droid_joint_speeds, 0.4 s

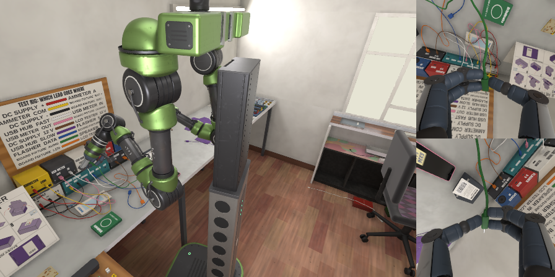R joints -2 -19 134 -26 -110 -30, 406 -274 1102, 64 -9 -76, 68 53 50, 6, tips 0 -13 127, 12 10 131, -12 9 131. L joints -22 -7 132 -46 -106 -81, 456 161 1160, 48 -7 -87, 6 100 -5, 6, tips 0 12 127, 12 -11 129, -12 -11 130. Torso joints 826. Base. Camera -265 730 1757, 28 -82 -50, -94 -33 2

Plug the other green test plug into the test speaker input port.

[0.02, -0.03, 0.03, 0.01, 0.02, -0.01, 1.00, 0.000, 0.000, 0.000, 0.000, 0.000, 0.000, 0.000, 0.003, 0.003, -0.03, -0.02, 0.03, -0.02, -0.02, 0.01, 1.00, 0.000, 0.000, 0.000, 0.000, 0.000, 0.000, 0.000, 0.000, 0.000, 0.000, 0.232, 0.020, 0.005]
